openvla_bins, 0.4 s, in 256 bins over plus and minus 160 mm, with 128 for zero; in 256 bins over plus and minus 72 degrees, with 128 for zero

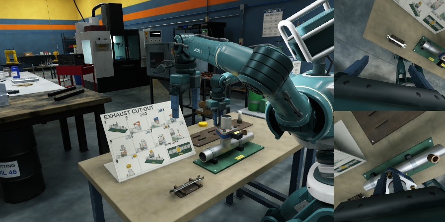R 254 59 1187, 5 96 29, 93 -15 35, 17. L 63 -5 782, 4 96 28, 60 -25 76, 110. Base. Camera 554, -4 -96 -28

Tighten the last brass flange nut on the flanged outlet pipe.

126 129 125 124 51 105 40 128 128 128 128 128 128 255 128 128 128
